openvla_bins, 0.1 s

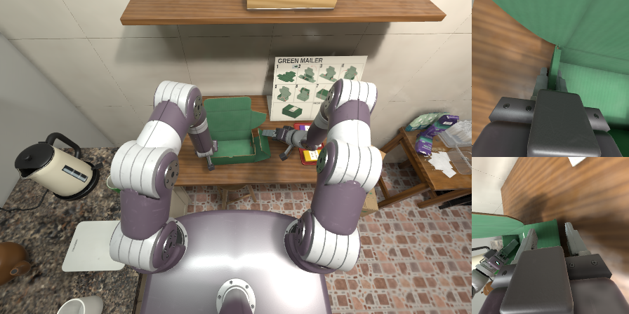R 158 -100 889, -54 -17 82, 78 26 57, 58. L -135 -55 910, -10 -10 99, 99 -6 9, 15. Base. Head 0 60. Camera 792, 0 -50 -87

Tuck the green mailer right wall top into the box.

123 128 128 128 128 128 158 128 128 128 128 128 128 34 128 128 128 128 128
